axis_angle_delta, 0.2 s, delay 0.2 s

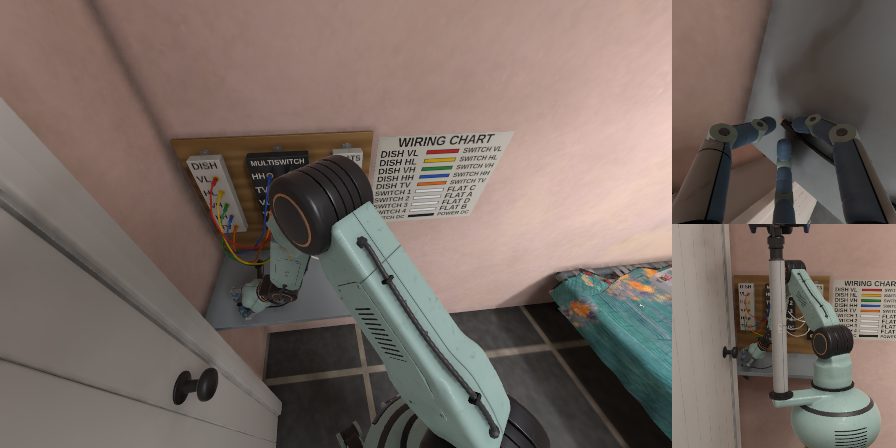R 491 299 869, 44 55 -70, -42 -56 -71, 23, tips 0 -19 146, 17 10 146, -17 10 146. Base. Head -25 43. Camera 46 175 1544, 66 -31 -69, -42 -91 0

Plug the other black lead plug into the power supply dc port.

position: 0.0 0.0 -0.7; rotation: -0.46 0.69 0.56 1.6; gripper: 2.4; thumb: 0.0 -0.1 0.1; index: 0.1 0.0 0.1; middle: -0.1 0.0 0.1
base: 0.0 0.0 0.0
